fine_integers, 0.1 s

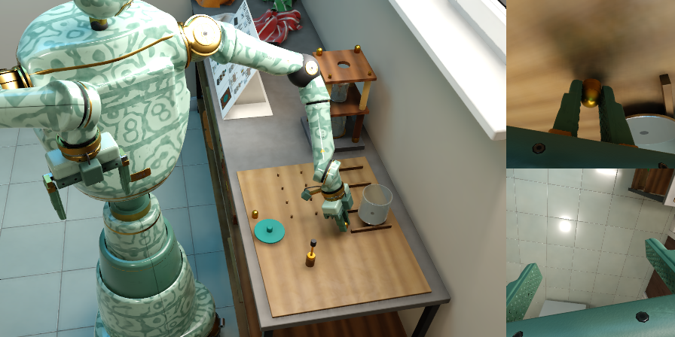R 430 -180 577, 1 0 -100, 0 100 0, 110. L 400 523 37, 33 21 -92, -54 84 0, 19. Base. Camera 1130 -309 1314, -59 40 -70, 53 85 3
43009,-18022,57713,-15,31324,-76,11000,39995,52303,3704,-7667,26368,1570,1889,0,0,0

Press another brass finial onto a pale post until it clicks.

42953,-18027,57733,-15,31321,-76,11000,38780,53307,7356,-8131,26249,1666,886,0,0,0
